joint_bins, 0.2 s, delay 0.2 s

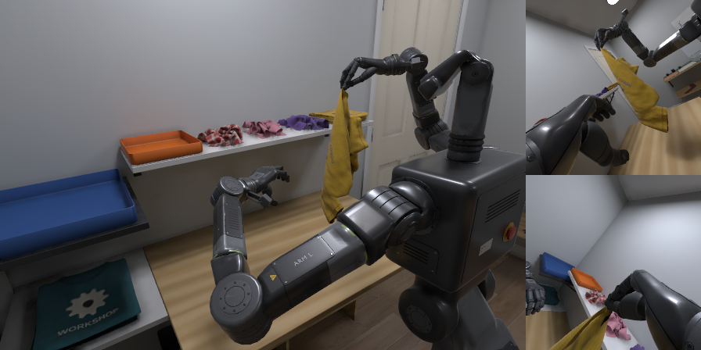R joints 93 34 -28 107 84 -73 19, 415 -62 1417, 40 57 -72, 41 59 69, 0, tips 14 46 124, 22 49 125, 5 52 128, -12 47 122, -28 49 110. L joints 17 69 -3 114 138 -52 -57, 395 225 1123, 24 -66 -71, -25 67 -70, 70, tips 15 -5 124, 21 -89 126, 4 -90 125, -12 -90 122, -27 -90 109. Torso joints 319. Base. Camera -305 694 1493, 81 -47 -35, -52 -85 -5

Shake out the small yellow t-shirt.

128 128 128 128 128 128 128 0 128 128 128 128 128 128 128 128 128 128 128 128 128 128 128 128 128 128 128 128 128 128 187 128 128 128 128 128 128 128 128 128 128 128 128 128 128 128 128 128 128 128
